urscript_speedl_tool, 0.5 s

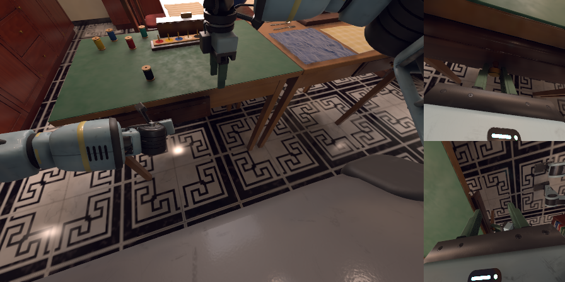R 16 249 386, -1 100 0, 30 0 -95, 58. L -213 447 374, -24 60 76, 95 1 30, 25. Base. Camera 1137, 0 84 54, 100 0 0

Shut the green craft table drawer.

speedl(in_tool([0.000, 0.000, 0.000, 0.00, 0.00, 0.00]), a=5) # right
rq_move(120) # right
speedl(in_tool([0.014, 0.000, 0.020, 0.00, 0.03, 0.01]), a=5) # left
rq_move(254) # left
set_base([0.000, 0.000, 0.000])
